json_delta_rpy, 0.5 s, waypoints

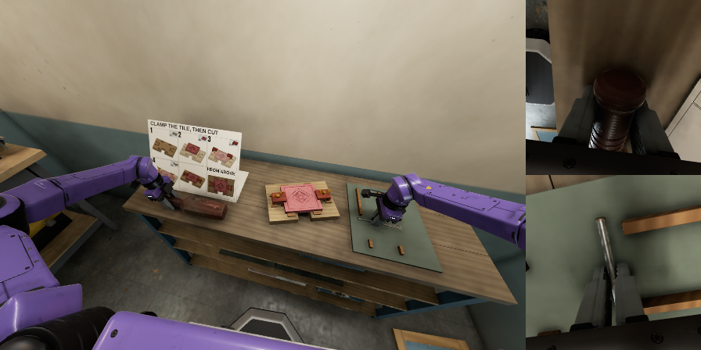R 524 -379 21, 0 0 -100, 99 -11 0, 11. L 496 452 16, -2 -21 -98, 100 -10 0, 38. Base. Camera 129 11 649, 67 10 -73, 14 -99 0

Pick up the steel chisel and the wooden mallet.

{"right": {"position": {"x": 1.3, "y": -0.8, "z": 0.9}, "rotation": {"roll": -0.1, "pitch": 0.0, "yaw": -0.1}}, "left": {"position": {"x": -5.2, "y": 0.7, "z": 8.6}, "rotation": {"roll": -1.7, "pitch": -18.0, "yaw": -0.3}, "grip": 0.00}}
